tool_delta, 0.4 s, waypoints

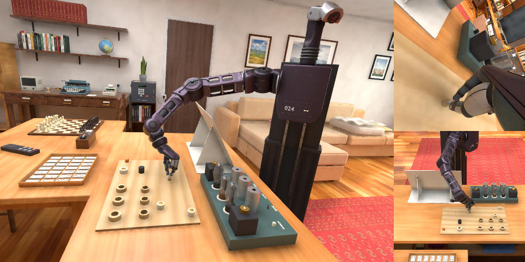R -76 419 789, -5 96 -26, 99 0 -17, 0, tips 13 32 105, 13 47 106, 5 36 60, -8 34 53, -18 34 48. Base. Camera 1259, 2 28 96, 100 -8 0

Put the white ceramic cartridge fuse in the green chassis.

R489505455500500497501t500504499i500496499m500500500r500500500l500500500 B500500500
